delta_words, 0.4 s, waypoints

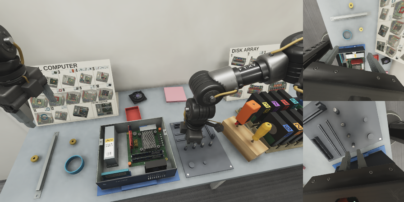R 152 568 305, 0 100 0, -4 0 -100, 20. L -330 345 283, 0 100 0, 18 0 98, 87. Base. Head -3 47. Camera 651, 0 73 68, 100 0 0

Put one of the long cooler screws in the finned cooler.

R right 4 down 48 near 1 cw 3 L left 1 B500500500 E501500
